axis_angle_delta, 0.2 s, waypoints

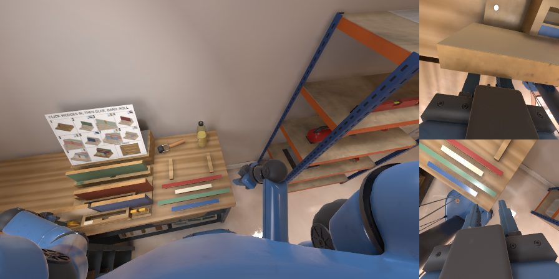R 346 -179 254, 30 30 -91, 71 -71 0, 36. L 301 680 72, 0 0 -100, 3 -100 0, 32. Base. Camera 103 -10 918, 58 -9 -81, -15 -99 0

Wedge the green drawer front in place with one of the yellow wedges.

right position: 0.0 0.0 0.0
left position: 0.0 0.0 0.0; rotation: 0.93 -0.32 -0.18 0.2; gripper: 0.0
base: 0.0 0.0 0.0
